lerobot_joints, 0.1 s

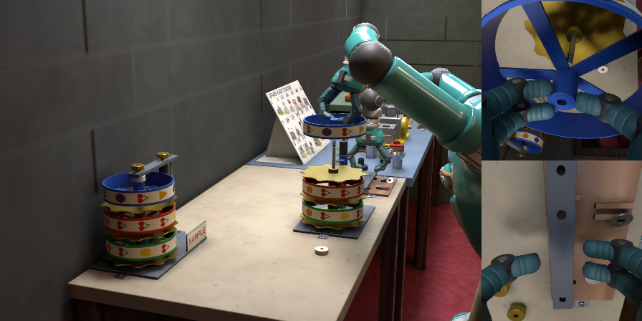R joints 103 93 -72 124 98 -82 -126, 429 -288 50, 0 0 -100, -100 -4 0, 37, tips 0 -28 130, 12 27 131, -12 26 131. L joints 151 60 -83 108 -71 107 -126, 453 129 284, 26 27 -93, -89 43 -13, 17, tips 0 19 130, 12 -16 132, -12 -14 131. Torso joints 365. Base. Camera 82 1750 597, 35 -90 -24, -93 -36 -1
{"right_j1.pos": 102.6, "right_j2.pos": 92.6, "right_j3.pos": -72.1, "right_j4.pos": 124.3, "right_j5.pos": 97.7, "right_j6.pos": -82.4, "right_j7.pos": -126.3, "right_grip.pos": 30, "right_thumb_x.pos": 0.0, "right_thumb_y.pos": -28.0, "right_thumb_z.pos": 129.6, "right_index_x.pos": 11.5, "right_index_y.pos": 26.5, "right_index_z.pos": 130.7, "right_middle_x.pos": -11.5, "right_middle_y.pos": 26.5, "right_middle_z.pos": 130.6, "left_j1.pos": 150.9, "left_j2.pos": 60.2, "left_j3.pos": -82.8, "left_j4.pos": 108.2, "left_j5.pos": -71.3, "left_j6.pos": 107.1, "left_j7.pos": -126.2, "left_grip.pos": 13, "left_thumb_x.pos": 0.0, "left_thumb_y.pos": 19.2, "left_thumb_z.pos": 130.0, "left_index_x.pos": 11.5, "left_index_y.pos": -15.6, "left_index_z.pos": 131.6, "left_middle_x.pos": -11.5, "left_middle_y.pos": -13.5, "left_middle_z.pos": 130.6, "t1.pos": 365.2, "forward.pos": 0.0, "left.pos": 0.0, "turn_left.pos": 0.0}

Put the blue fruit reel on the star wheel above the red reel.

{"right_j1.pos": 102.6, "right_j2.pos": 92.6, "right_j3.pos": -72.1, "right_j4.pos": 124.3, "right_j5.pos": 97.7, "right_j6.pos": -82.4, "right_j7.pos": -126.2, "right_grip.pos": 29, "right_thumb_x.pos": 0.0, "right_thumb_y.pos": -27.4, "right_thumb_z.pos": 129.7, "right_index_x.pos": 11.5, "right_index_y.pos": 26.6, "right_index_z.pos": 130.6, "right_middle_x.pos": -11.5, "right_middle_y.pos": 26.4, "right_middle_z.pos": 130.4, "left_j1.pos": 150.6, "left_j2.pos": 60.2, "left_j3.pos": -82.8, "left_j4.pos": 108.6, "left_j5.pos": -71.5, "left_j6.pos": 106.8, "left_j7.pos": -125.9, "left_grip.pos": 1, "left_thumb_x.pos": 0.0, "left_thumb_y.pos": 1.2, "left_thumb_z.pos": 117.9, "left_index_x.pos": 11.5, "left_index_y.pos": 1.4, "left_index_z.pos": 120.7, "left_middle_x.pos": -11.5, "left_middle_y.pos": 0.4, "left_middle_z.pos": 122.6, "t1.pos": 365.2, "forward.pos": 0.0, "left.pos": 0.0, "turn_left.pos": 0.0}
